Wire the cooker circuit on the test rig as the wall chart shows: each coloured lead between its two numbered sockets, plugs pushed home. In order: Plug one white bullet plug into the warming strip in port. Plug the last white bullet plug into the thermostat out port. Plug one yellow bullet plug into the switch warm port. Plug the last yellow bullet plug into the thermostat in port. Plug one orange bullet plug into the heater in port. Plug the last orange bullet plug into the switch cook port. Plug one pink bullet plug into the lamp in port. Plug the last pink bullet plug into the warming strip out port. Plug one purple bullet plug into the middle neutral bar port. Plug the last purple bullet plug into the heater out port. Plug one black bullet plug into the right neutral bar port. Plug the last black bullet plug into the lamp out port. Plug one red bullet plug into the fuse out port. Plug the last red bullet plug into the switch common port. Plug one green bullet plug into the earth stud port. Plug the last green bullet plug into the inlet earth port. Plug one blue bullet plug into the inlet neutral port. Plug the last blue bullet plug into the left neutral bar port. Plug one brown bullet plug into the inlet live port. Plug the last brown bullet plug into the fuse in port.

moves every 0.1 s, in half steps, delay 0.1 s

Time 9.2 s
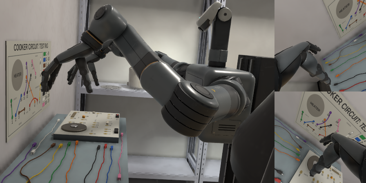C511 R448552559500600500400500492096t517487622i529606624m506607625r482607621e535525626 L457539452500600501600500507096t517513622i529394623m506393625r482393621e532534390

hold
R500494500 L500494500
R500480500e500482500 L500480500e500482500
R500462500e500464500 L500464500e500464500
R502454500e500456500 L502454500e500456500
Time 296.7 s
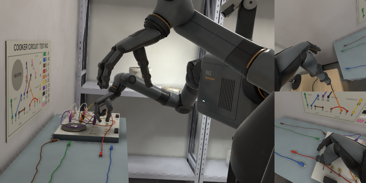C511 R472594560516585449401516496006t516530623i525563625m506544574r487541566e572579609 L498527421500600501594500535096t517513622i529394623m506393625r482393621e588523382

R507538390500530502500
R507546406500526500500
R506552427502522500500
R504552455
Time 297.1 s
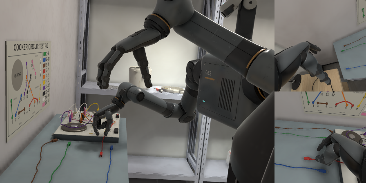C511 R474602536504585447403516517006t516530623i525563625m506544574r487541566e572588599 L498528421500600501594500535096t517513622i529394623m506393625r482393621e588523382

R503546475500504500500
R501528492
R500510498
hold
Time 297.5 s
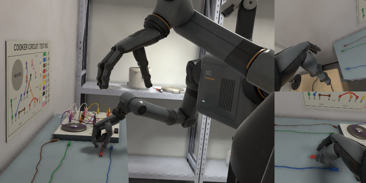C511 R474611530501585447404516523006t516530623i525563625m506544574r487541566e573591594 L498528421500600501594500535096t517513622i529394623m506393625r482393621e588523382

hold
hold
R501510496
R505520491
R507524489
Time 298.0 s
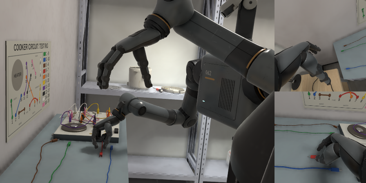C511 R474612529501585447404516523006t516530623i525563625m506544574r487541566e574591594 L498528421500600501594500535096t517513622i529394623m506393625r482393621e588523382

R507520489500500502500
R505518493
R502514498
R500508500
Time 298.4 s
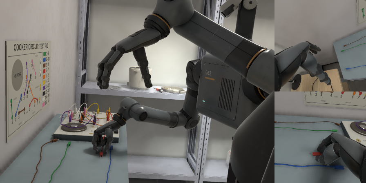C511 R475616527501585447404515523006t516530623i525563625m506544574r487541566e576592592 L498528421500600501594500535096t517513622i529394623m506393625r482393621e588523382

R500506500
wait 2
Rt501505500i500496500
hold
Rt500505500
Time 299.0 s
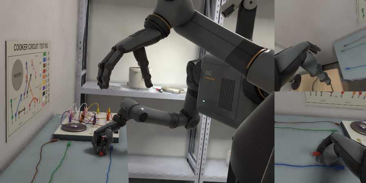C511 R475617527500585447404514523005t517531623i525561625m506544574r487541566e576592592 L498527421500600501594500535096t517513622i529394623m506393625r482393621e588523382

Rt500504500i500495500
Rt500505500i500495500
Rt500504498i500495498
Rt501513495i499487494m500500498r500500498
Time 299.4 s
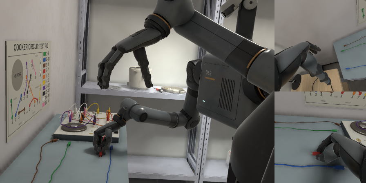C511 R475616527500585447404514523000t517535624i524558626m506544574r487541566e576592592 L498527421500600501594500535096t517513622i529394623m506393625r482393621e588523382

Rt502521491i498480490m500500497r500500497
Rt502523491i498480490m500500497r500500497
Rm500500497r500500497
Rm500500497r500500497
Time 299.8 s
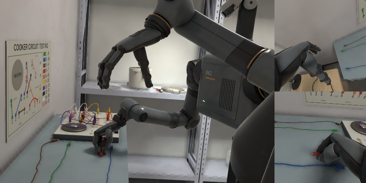C511 R476617527500585447404515523000t516536623i524556624m506544572r487541564e576592592 L498527420500600501594500535096t517513622i529394623m506393625r482393621e588523382

Rm500500497r500500497
Rm500500497r500500497
hold
Rt504522491m500500497r500501497
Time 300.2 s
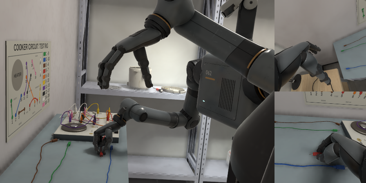C511 R475617527501585447404515523000t516536623i524556624m506544567r487541559e576592592 L498527420500600501594500535096t517513622i529394623m506393625r482393621e588523382

R499492504
R499466508
R499438522502498500500t505518493i498483492m500501498r500501499
R500424542508496497500t506511497i499490496
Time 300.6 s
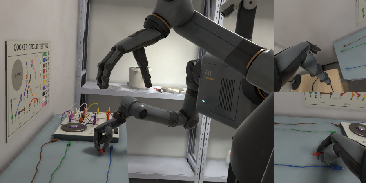C511 R475612528501585447404515523000t514537622i524556624m506544565r487542557e575592593 L498528421500600501594500535096t517513622i529394623m506393625r482393621e588523382

R497420565516494496500t506508498i499492497r500501499
R495424585523490493500t506511497i499490496
R494434602527486490500t505514495i499487495
R493446610527484490500t504517494i499485494
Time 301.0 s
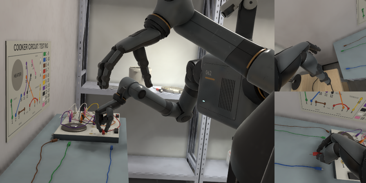C511 R475596544506591459403516519000t517536623i524557624m506545563r486543556e569586600 L498527421500600501594500535096t517513622i529394623m506393625r482393621e588523382

R491456614527484490500t504519493i499483492
R494466616525484493500t504521492i498480491
R494474620524482495500t505521491i498479490
R496478620524482499500
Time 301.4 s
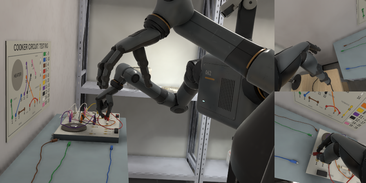C511 R473588570516596479402518510000t515537623i524556624m506545563r486543556e565578610 L498528421500600501594500535096t517513622i529394623m506393625r482393621e588523382

R496482620523482503500t506521492
R496488620523482507500
R498490619524482513500e539478519
R500494619524484517500e546482514
